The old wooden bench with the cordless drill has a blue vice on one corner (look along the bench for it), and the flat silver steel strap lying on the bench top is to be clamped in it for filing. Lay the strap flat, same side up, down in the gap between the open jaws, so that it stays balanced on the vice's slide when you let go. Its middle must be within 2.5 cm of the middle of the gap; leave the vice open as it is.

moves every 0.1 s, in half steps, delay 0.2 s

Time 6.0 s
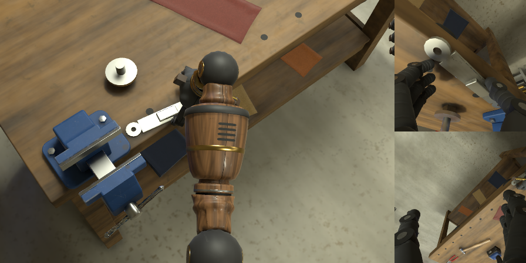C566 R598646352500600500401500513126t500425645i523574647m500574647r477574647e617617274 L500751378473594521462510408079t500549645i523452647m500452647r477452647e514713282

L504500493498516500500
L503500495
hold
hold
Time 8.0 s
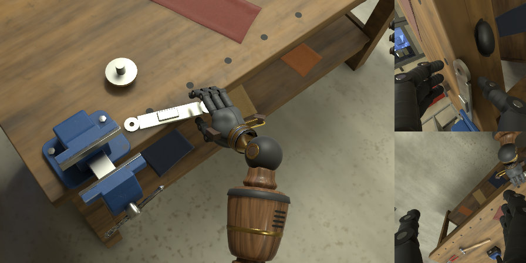C566 R598646352500600500401500513126t500425645i523574647m500574647r477574647e617617274 L512754377445543572498585448050t500535645i523468647m500467647r477467647e531738250

L510508500548488501500t500495500i500506500m500506500r500505500
L508506500549488498500t500495500i500505500m500506500r500506500
L506502500541490498500t500495500i500505500m500505500r500505500
L504500501529494499500t500495500i500504500m500504500r500505500
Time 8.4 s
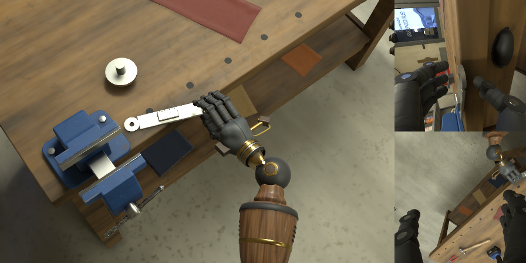C566 R598646352500600500401500513126t500425645i523574647m500574647r477574647e617617274 L513755377438518577501598478038t500530645i523474647m500474647r477474647e534738248

L502500500516496500500t500495500i500506500m500506500r500506500
L500498498508498500500t500495500i500505500m500506500r500506500
Lt500495500i500506500m500506500r500506500
Lt500495500i500506500m500506500r500506500
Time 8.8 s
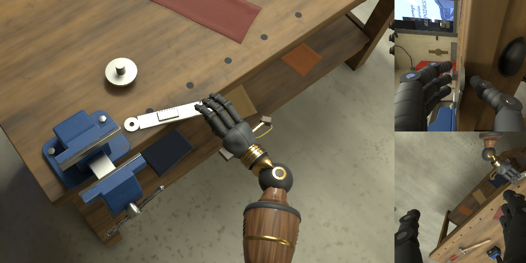C566 R598646352500600500401500513126t500425645i523574647m500574647r477574647e617617274 L514755377435504576502600497027t500524645i523480647m500480647r477480647e536737250

Lt500495500i500506500m500506500r500506500
Lt500495500i500506500m500506500r500506500
Lt500495500i500506500m500506500r500506500
Lt500495500i500501500m500501500r500501500
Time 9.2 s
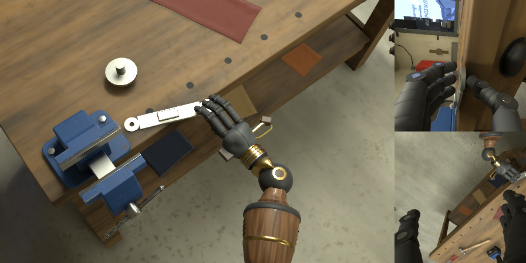C566 R598646352500600500401500513126t500425645i523574647m500574647r477574647e617617274 L514755377435503576502600498013t500518645i523487647m500487647r477487647e536737250

L500502500t500495500i500500499m500500499r500500499
Lt500493497i500506498m500506498r500506498
Lt500482490i500514494m500514494r500515494
Lt500472483i500521491m500521491r500521491
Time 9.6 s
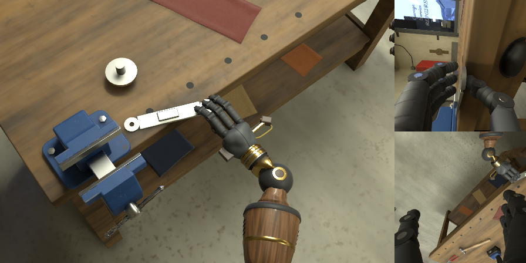C566 R598646352500600500401500513126t500425645i523574647m500574647r477574647e617617274 L514755377435503576502600498010t500515645i523487647m500487647r477487647e536737250

L500498498t500470481m500521490r500521490
L500490498m500520491r500520491
L500476500500500502500m500519491
L499458504503500503500
L498440507505500505500t500471482i500519491r500519491
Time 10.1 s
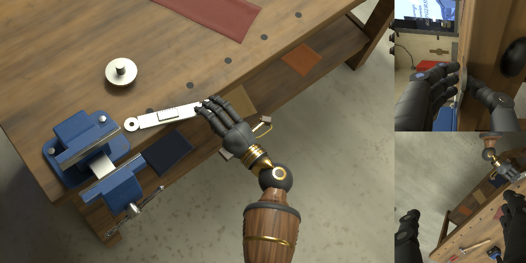C566 R598646352500600500401500513126t500425645i523574647m500574647r477574647e617617274 L514754377435503576502600498006t500513644i523490646m500490647r477490647e536737249

L496428509508500508500
L494434510510500508500t500472483i500522489m500520490
L496450509508500506500
L497470505503500505500
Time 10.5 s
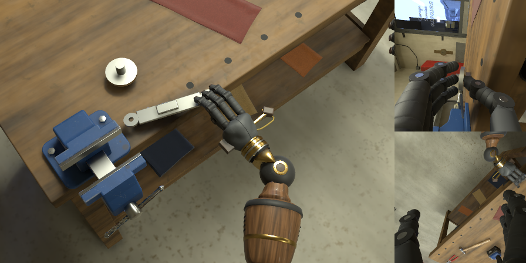C566 R597646352500600500401500513126t500425645i523574647m500574647r477574647e617616274 L514742378435498576499600501005t500512643i523488648m500489647r477491647e536737250

L498486500
hold
L500498498500500502500
hold
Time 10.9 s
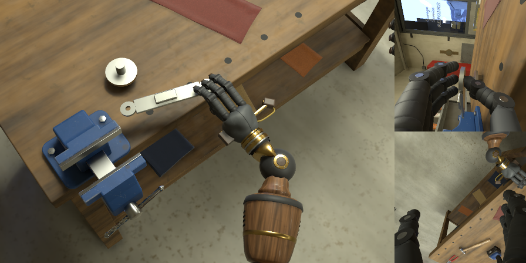C566 R598646352500600500401500513126t500425645i523574647m500574647r477574647e617617274 L513735380435494576496600505005t500512643i523489647m500490647r477491647e536737251

hold
L502492500
L502480500
L502458500500498502500t500473484
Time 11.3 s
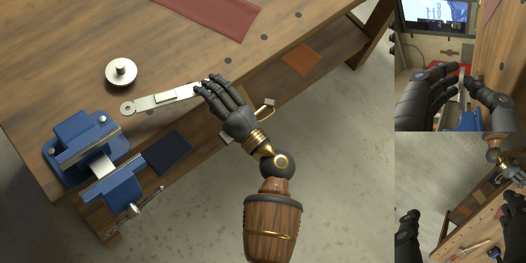C566 R598646352500600500401500513126t500425645i523574647m500574647r477574647e617617274 L513735380435493576496600505005t500512643i523489647m500490647r477491647e536737251

L500438500
L494428493500494502500
L487430483501490504500
L473444467501486506500
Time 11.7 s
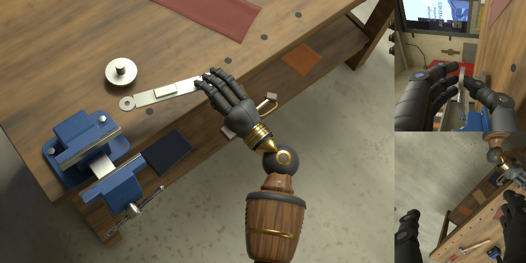C566 R598646352500600500401500513126t500425645i523574647m500574647r477574647e617617274 L513727380435493575495600505005t500513643i523489647m500490647r477491647e537736251

L457464453502480508500
L444480442502474510500
L436490433502470510500
L431496431502472510500t500473485i500523488
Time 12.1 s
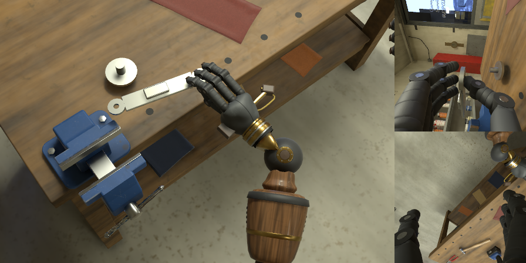C566 R598646352500600500401500513126t500425645i523574647m500574647r477574647e617617274 L505714371426490566491599505005t500513643i523489647m500490647r477491647e536738249

L432502432502474510500
L433506438502478508500
L439510447501484506500
L453510460499490504500
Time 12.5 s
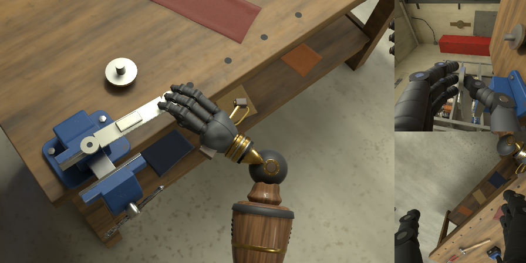C566 R598646352500600500401500513126t500425645i523574647m500574647r477574647e617617274 L492714358416484552484599505005t500513643i523489647m500490647r477491647e530740245

L469508475499494504500
L482502486500496502500
hold
hold
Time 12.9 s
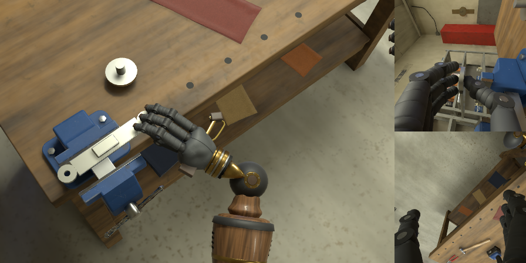C566 R597646352500600500401500513126t500425645i523574647m500574647r477574647e617617274 L481716349412481544481598504005t500513643i523489647m500490647r477491647e522743240

hold
L500502500
L500510498
L500522498
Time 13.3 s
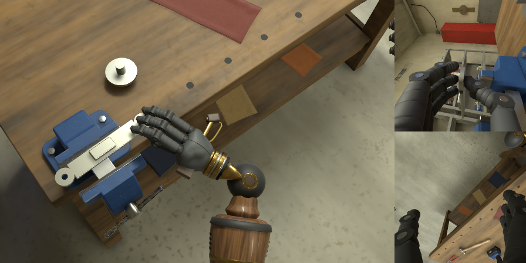C566 R598646352500600500401500513126t500425645i523574647m500574647r477574647e617617274 L481716348412482544481598504005t500513643i523489647m500490647r477491647e521743239

L500542500
L500558500
L499562496
L497558495
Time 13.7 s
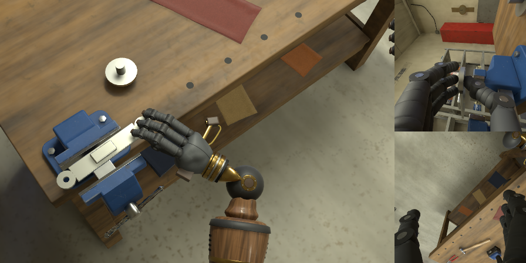C566 R597646352500600500401500513126t500425645i523574647m500574647r477574647e617617274 L480722348412482544481598504005t500513643i523489647m500490647r477491647e521743239

L494548493
L492536492
L492526492
L492518494
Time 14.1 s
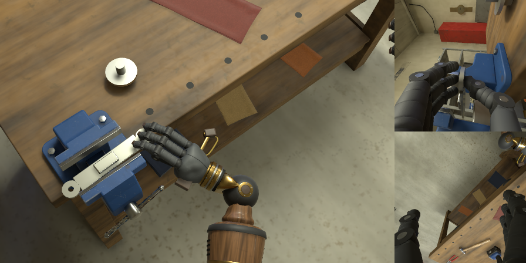C566 R597646352500600500401500513126t500425645i523574647m500574647r477574647e617617274 L480735348412481544481598504005t500513643i523489647m500490647r477491647e521743237

L495510497
L498506499t500474486i500524487m500521490
L500502500
hold
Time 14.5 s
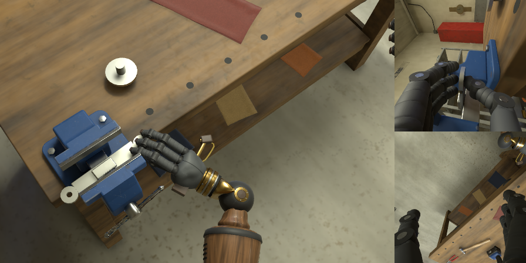C566 R597646352500600500401500513126t500425645i523574647m500574647r477574647e617617274 L478740346412481544481598504005t500513643i523489647m500490647r477490647e520744236

hold
L500500500t500480490i500517491m500516492r500515493
Lt500493497i500506498m500506498r500505498
Lt500501500i500499500m500499500r500499500
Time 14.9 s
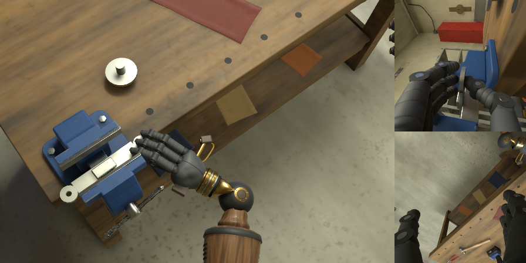C566 R598646352500600500401500513126t500425645i523574647m500574647r477574647e617617274 L478740346412481544481598503005t500513643i523490647m500490647r477490647e520744236

Lt500502500i500498500m500498500r500498500
Lt500503500i500497500m500497500r500497500
Lt500504500i500496499m500496499r500497499
Lt500511501i500489499m500489499r500489499
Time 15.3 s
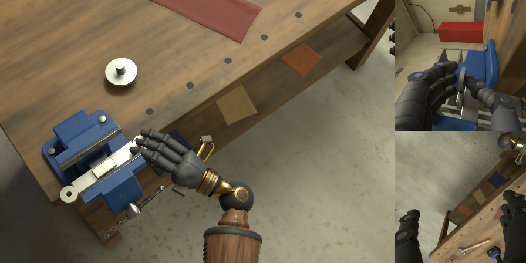C566 R598646352500600500401500513126t500425645i523574647m500574647r477574647e617617274 L478740346412481544481598503010t500515644i523487647m500487648r477488648e520744236

Lt500508501i500491499m500491499r500491499
Lt500505501i500494500m500494500r500493500
Li500498500
Lt500505500i500496500m500495500r500495500
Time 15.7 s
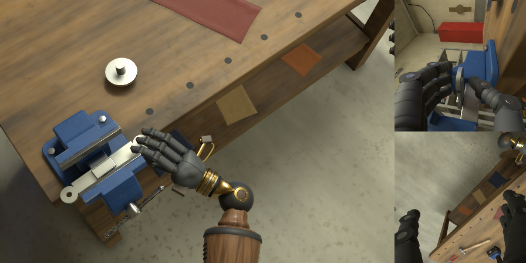C566 R598646352500600500401500513126t500425645i523574647m500574647r477574647e617617274 L478740347412481544481598503028t500523644i523478646m500478646r477478646e520744236

L506500500500502500500t500506500i500495500m500494500r500494500
L516498504500506500500
L529498507500512498500m500498500
L540498513500516498500t500504500i500496500m500496500r500496500
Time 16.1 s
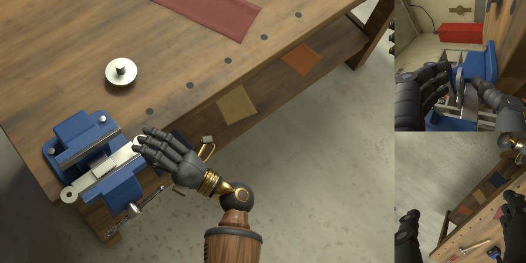C566 R597646352500600500401500513126t500425645i523574647m500574647r477574647e617617274 L479740347413481545481598503036t500527645i523474646m500474647r477474647e520744236

L550498520496518493500t500507500i500493500m500493500r500493500
L558494525491520488500r500494500
L561492530488520484500
L557492531487518483500
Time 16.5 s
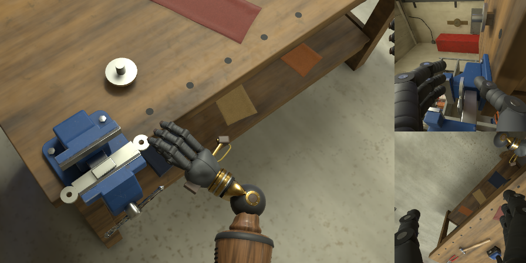C566 R597646352500600500401500513126t500425645i523574647m500574647r477574647e617617274 L489740351418486555486599503047t500533645i523469647m500468647r477468647e524744234

L543492524488514486500
L529494516491510490500
L512498507
L502498501
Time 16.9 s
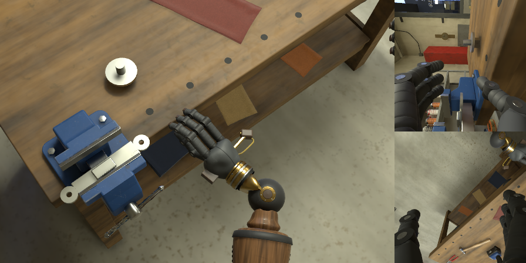C566 R598646352500600500401500513126t500425645i523574647m500574647r477574647e617617274 L501739357425502566498600495052t500535645i523466646m500466647r477466647e532743234

hold
hold
hold
hold
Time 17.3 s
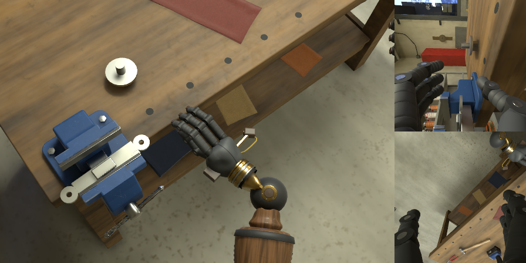C566 R597646352500600500401500513126t500425645i523574647m500574647r477574647e617617274 L501739358425502566498600494052t500535645i523466646m500466647r477466647e533743234

hold
hold
hold
hold
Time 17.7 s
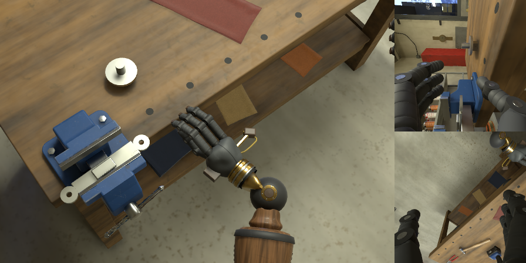C566 R598646352500600500401500513126t500425645i523574647m500574647r477574647e617617274 L501739358425502566498600494052t500535645i523466646m500466647r477466647e533743234

done
